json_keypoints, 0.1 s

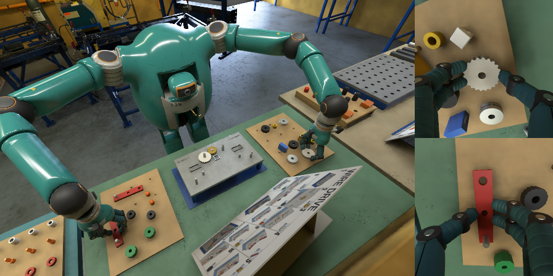R 476 -418 17, 0 0 -100, -10 99 0, 17, tips 0 -16 145, 12 18 146, -12 18 146. L 558 348 17, 0 0 -100, 93 -37 0, 41, tips 0 28 145, 12 -30 146, -12 -30 147. Base. Camera 809 -193 650, -62 26 -74, 46 89 -7
{"right": {"points": [476.5, -418.3, 137.3, 477.8, -436.6, 17.3, 474.0, -399.9, 17.3], "thumb": [0.0, -16.1, 145.3], "index": [11.5, 17.9, 146.5], "middle": [-11.5, 17.9, 146.5]}, "left": {"points": [558.6, 347.5, 136.5, 586.2, 336.2, 16.4, 530.0, 358.8, 16.7], "thumb": [0.0, 28.0, 145.1], "index": [11.5, -29.7, 146.5], "middle": [-11.5, -29.7, 146.5]}, "base": [0.0, 0.0, 0.000]}

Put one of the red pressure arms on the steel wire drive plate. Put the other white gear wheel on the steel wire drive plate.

{"right": {"points": [477.1, -418.2, 137.6, 477.5, -429.1, 17.5, 475.3, -407.1, 17.6], "thumb": [0.0, -3.5, 140.3], "index": [11.5, 7.7, 143.4], "middle": [-11.5, 7.7, 143.4]}, "left": {"points": [559.1, 347.2, 146.5, 580.3, 338.4, 26.5, 537.7, 355.6, 26.5], "thumb": [0.0, 15.6, 142.0], "index": [11.5, -18.8, 144.5], "middle": [-11.5, -18.8, 144.5]}, "base": [0.1, 0.0, 0.000]}
